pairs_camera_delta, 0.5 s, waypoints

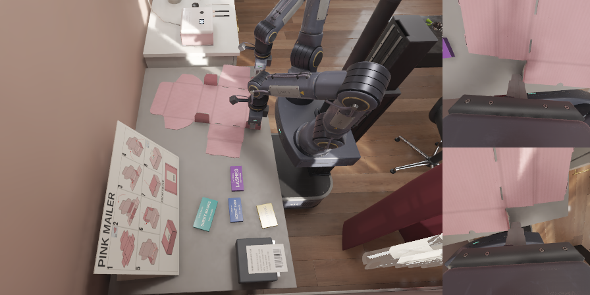R 168 -326 1145, -1 51 86, 14 -85 51, 0. L 127 -91 1003, -1 51 86, 15 -85 51, 0. Base. Camera 878, 1 -51 -86

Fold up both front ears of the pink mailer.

R: position x=-8 y=+51 z=-18 rotation rx=-10.0 ry=-1.3 rz=+0.7 | L: position x=+7 y=-39 z=+36 rotation rx=+10.0 ry=+1.1 rz=-0.7 | base forward=+0 left=+0 turn_left=+0.0
